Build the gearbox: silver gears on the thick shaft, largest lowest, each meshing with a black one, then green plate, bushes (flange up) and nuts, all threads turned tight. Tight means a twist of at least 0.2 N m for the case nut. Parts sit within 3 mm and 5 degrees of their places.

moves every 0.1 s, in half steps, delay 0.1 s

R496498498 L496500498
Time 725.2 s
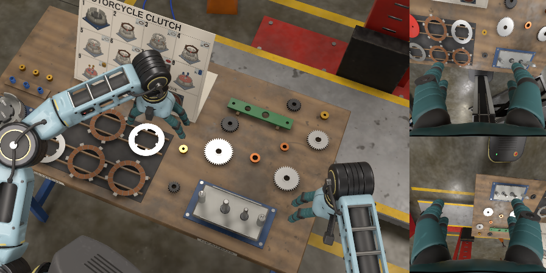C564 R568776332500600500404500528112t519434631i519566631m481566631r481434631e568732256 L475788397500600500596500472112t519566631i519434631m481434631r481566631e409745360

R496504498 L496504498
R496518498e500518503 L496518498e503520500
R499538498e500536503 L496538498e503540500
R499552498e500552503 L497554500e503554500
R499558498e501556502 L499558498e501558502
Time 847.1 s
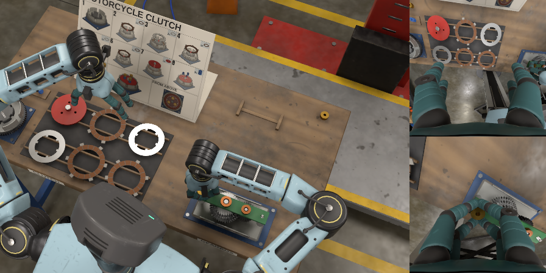C564 R502841372500600500600500502000t519495631i519506631m481506631r481495631e570787337 L440788410500600500596500471112t519566631i519434631m481434631r481566631e374756379

R500500497500636500500e497498502
R500500497500636500500
R500500497500636500500
R500500497500636500500
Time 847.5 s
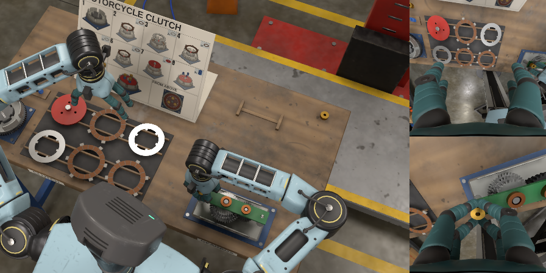C564 R503841372500600500571500429000t519495631i519506631m481506631r481495631e570787337 L440788410500600500596500471112t519566631i519434631m481434631r481566631e373756379

R500500497500636500500
R499500496500634500500
R499500496500634500500e497498502
R500500497500636500500
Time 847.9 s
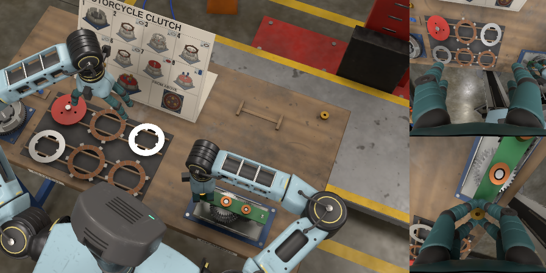C564 R503841372500600500499500400000t519495631i519506631m481506631r481495631e570788337 L440788410500600500596500471112t519566631i519434631m481434631r481566631e373756379

R500500497500636500500
R500500497500636500500
R500500497500636500500e498498501 Le503500500
R500500497500636500500
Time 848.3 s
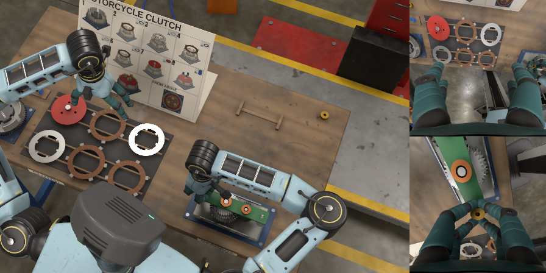C564 R503841372500600500427500432000t519495631i519506631m481506631r481495631e570788337 L440788410500600500596500471112t519566631i519434631m481434631r481566631e373756379

R500500497500636500500
R500500497500628500500
R500500497500590500500
R500500497501548502500
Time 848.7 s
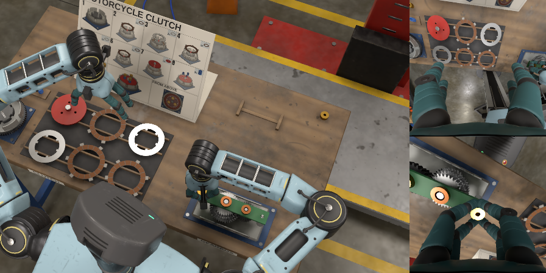C564 R503841372501600500400501494000t519495631i519506631m481506631r481495631e570788337 L440788410500600500596500471112t519566631i519434631m481434631r481566631e373756379

hold
Rt500506498i500491496m500490496r500510496
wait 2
R500500497500498500500t500504498i500492496m500492496r500508496
R500500497499488498500t500499499i500499498m500498498r500501498
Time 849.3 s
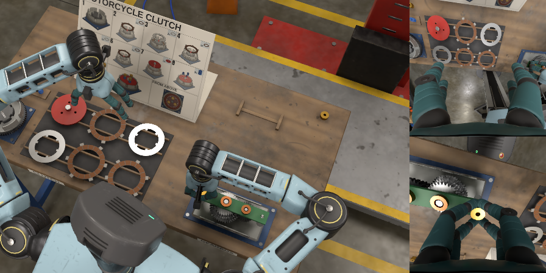C564 R503841372500600500401500516000t519495631i519506631m481507631r481495632e570788337 L440788410500600500596500471112t519566631i519434631m481434631r481566631e373756379

R499500498499450498500t500493499i500506499m500505499r500493499
R499500498500408500500t500492500i500508500m500507500r500491500
R500498497500376500500r500491500
R500498497500364500500i500505501e498496501
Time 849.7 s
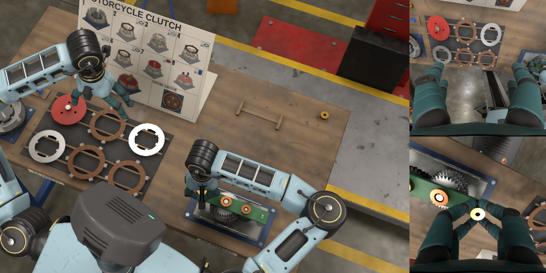C564 R503842372500600500400500500001t519491630i519508630m481509631r481492631e570788337 L440788410500600500596500471112t519566631i519434631m481434631r481566631e373756379

R500498497500362500500r500497500
R499500498500360500500t500499500m500501500r500499500
R499500498500360500500
R500498497500360500500
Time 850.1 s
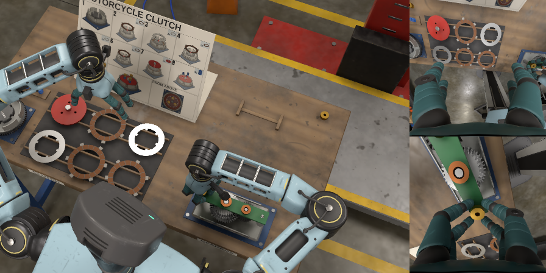C564 R503841372500600500430500429012t519486631i519514631m481514631r481485631e570788337 L440788410500600500596500471112t519566631i519434631m481434631r481566631e373755379

R500498497502360499500
R500498497502362499500e501492502
R500500497500362500500
R500498497500360500500
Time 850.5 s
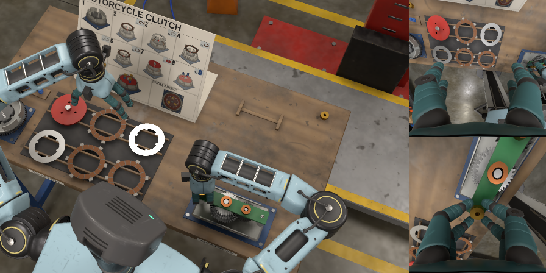C564 R503841372500600500516500401013t519486631i519514631m481514631r481485631e570788337 L440788410500600500596500471112t519566631i519434631m481434631r481566631e373756379

R500498500500360500500
R500498500500360500500
R499500498500360500500
R500500497500360500500
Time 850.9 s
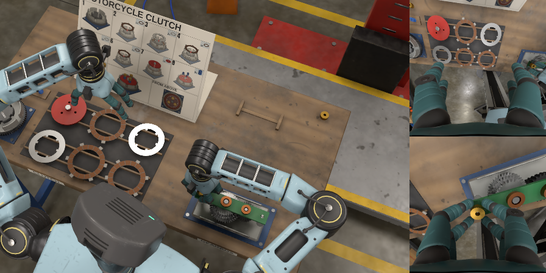C564 R503841372500600500583500445013t519486631i519514631m481514631r481485631e570787337 L440788410500600500596500471112t519566631i519434631m481434631r481566631e374756379

R500500497500360500500e502496499
R500498497500362500500
R500498497500362500500
R500498497500360500500
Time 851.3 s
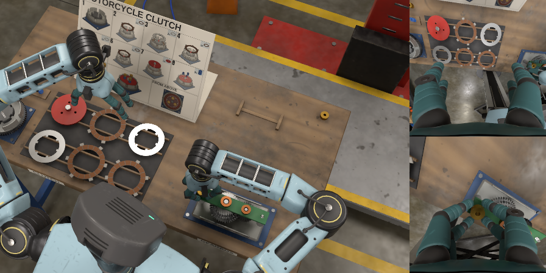C564 R503841372500600500597500524013t519486631i519514631m481514631r481485631e570787337 L440788410500600500596500471112t519566631i519434631m481434631r481566631e374756379

R502500499500360500500
R502500499500360500500
R499500498500360500500
R499498498500360500500t500505500i500495500m500495500r500505500e501494502
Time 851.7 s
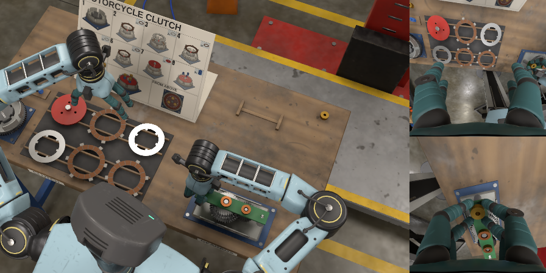C564 R503841372500600500548500588013t519486631i519514631m481514631r481485631e570787337 L440788410500600500596500471112t519566631i519434631m481434631r481566631e374756379

R499498498500360500500
R500498497500362500500i500495500m500495500r500505500
R500498497500362500500t500505500i500495500m500494500r500505500
R500500497500368500500t500505500i500495500m500495500r500505500
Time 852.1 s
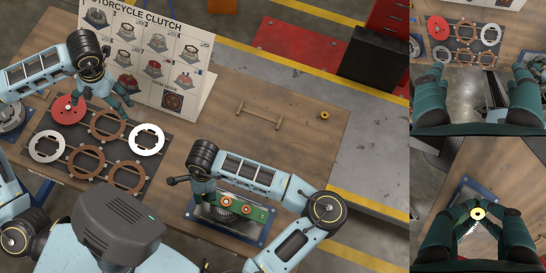C564 R503841372500600500467500595004t519490631i519510631m481510631r481489631e570787337 L440788410500600500596500471112t519566631i519434631m481434631r481566631e374756379

R500500500499408498500i500495500m500495500r500505500
R499500498499452498500t500501500i500497499m500497499r500502499
R499500498500486500500t500505498i500491496m500491496r500508496
R500500497500506500500t500507497i500488495m500489495r500511495
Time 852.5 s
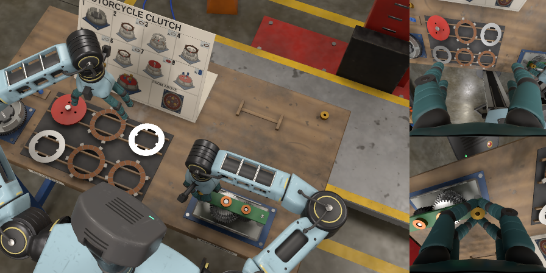C564 R503841372500600500420500560000t519494631i519508632m481506632r481492632e570787337 L440788410500600500596500471112t519566631i519434631m481434631r481566631e374756379

R500500497500548500500
R500498497500592500500
R500498497500624500500e498498501
R500498497500636500500i500489495m500489495r500511495
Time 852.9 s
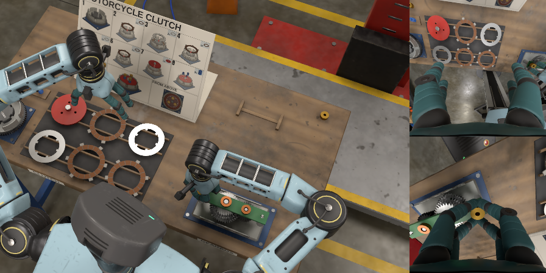C564 R503841372500600500435500576000t519494631i519506631m481505631r481494631e570787337 L440788410500600500596500471112t519566631i519434631m481434631r481566631e374756379

R500500497500640500500t500508497i500487494m500487494r500512495
R500500497502640499500t500509496i500486493m500486493r500513494
R500500497503640500500e500496500
R500498497503640500500
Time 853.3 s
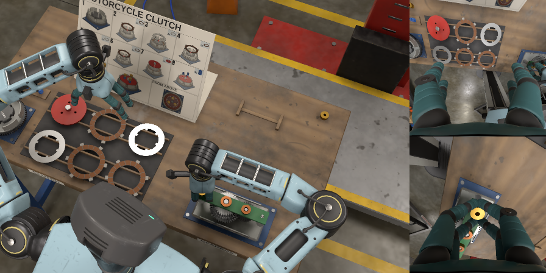C564 R503841372500600499510500599000t519495631i519506631m481505631r481494631e570787337 L440788410500600500596500471112t519566631i519434631m481434631r481566631e373756379

R500498497501640502500
R500498497500640500500
R500500497500640500500
R499500498500640500500
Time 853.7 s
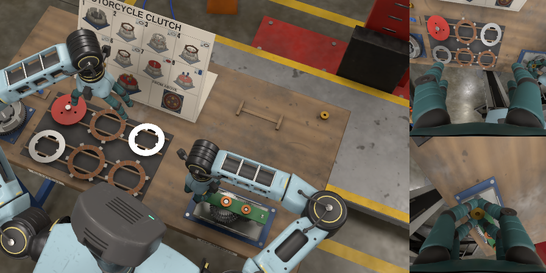C564 R503841372500600500580500560000t519495631i519506631m481505631r481494631e570787337 L440788410500600500596500471112t519566631i519434631m481434631r481566631e374756379

R499498498501640502500
R500498497500640500500e498498501
R500500497500640500500
R499500498500640500500
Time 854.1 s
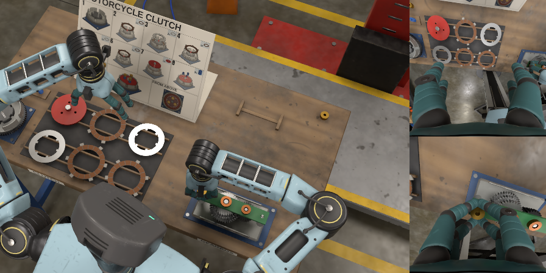C564 R503841372500600500598500481000t519495631i519506631m481505631r481494631e570788337 L440788410500600500596500471112t519566631i519434631m481434631r481566631e374756379

R499500498502640499500
R500498497502640499500
R500498497500640500500e497498502
R499498498500640500500
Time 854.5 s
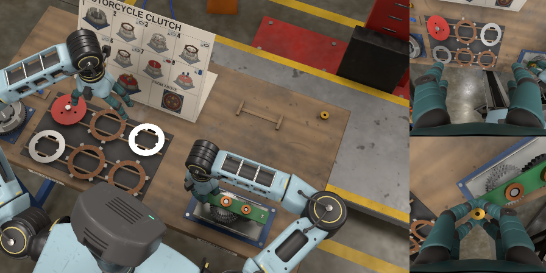C564 R503841372500600500561500421000t519495631i519506631m481505631r481494631e570788337 L440788410500600500596500471112t519566631i519434631m481434631r481566631e373756379

R500500500500640500500
R502500499500638500500
R500500497500640500500e501496502
R500498497500640500500
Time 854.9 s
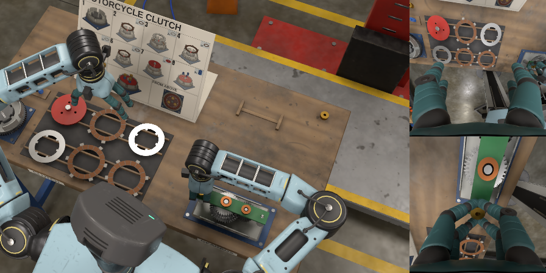C564 R503841372500600500483500401000t519495631i519506631m481505631r481494631e570788337 L440788410500600500596500471112t519566631i519434631m481434631r481566631e373756379

R502498499500640500500
R502498499501640502500
R500500497501640502500
R500500497500632500500r500513494
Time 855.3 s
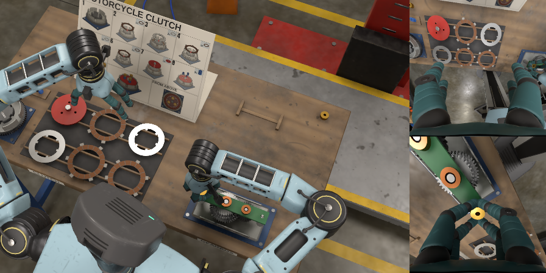C564 R503841372500600500411500455000t519495631i519506631m481505631r481494631e570787337 L440788410500600500596500471112t519566631i519434631m481434631r481566631e374756379

R500498497500594500500
hold
hold
hold
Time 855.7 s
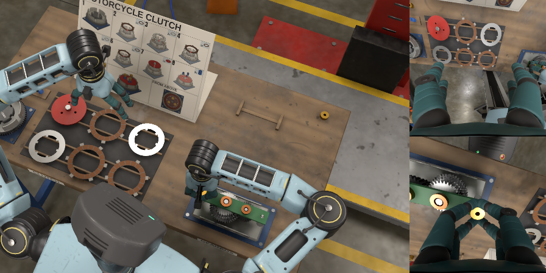C564 R503841372500600500401500514000t519495631i519506631m481505631r481494631e570788337 L440788410500600500596500471112t519566631i519434631m481434631r481566631e374756379

hold
R500500497500498500500
R500500497500488500500t499504497i500491495m500491495r500508495
R500498497500450500500t499497499i500501498m500501498r500499498
R500498497500408500500t500492500i500508500m500508500r500492500
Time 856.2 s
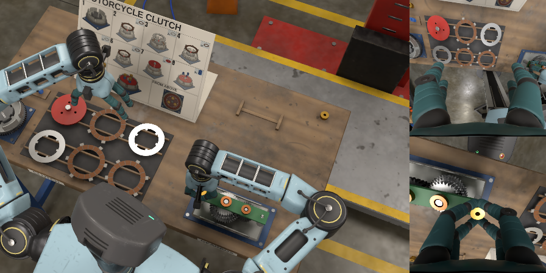C564 R503841372500600500401500514000t519495631i519506631m481505631r481494631e570788337 L440788410500600500596500471112t519566631i519434631m481434631r481566631e374756379

R502498499500376500500t500492500i500508500m500509500
R500500497500364500500t500493501m500508501r500494501e500494500
R499500498500362500500
R499500498500362500500t500499500m500502500
